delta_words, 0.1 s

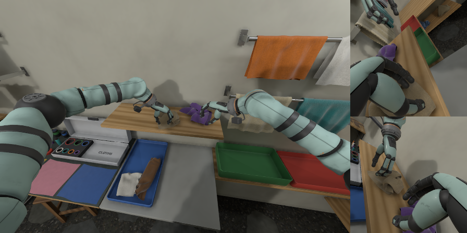R 132 331 435, -35 93 15, -60 -34 72, 30, tips 13 18 104, 18 61 105, 4 61 105. L -57 389 482, 0 100 0, -99 0 -11, 32, tips 13 -17 104, 18 -62 105, 3 -62 105. Base. Head 9 36. Camera 769, 0 59 81, 100 0 0

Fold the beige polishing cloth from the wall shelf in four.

R right 0 open 1t500500500i500500500m500500500 L right 1 down 13 away 1 cw 1 open 1t500500500i500499500m500500500 B500500500 E500500
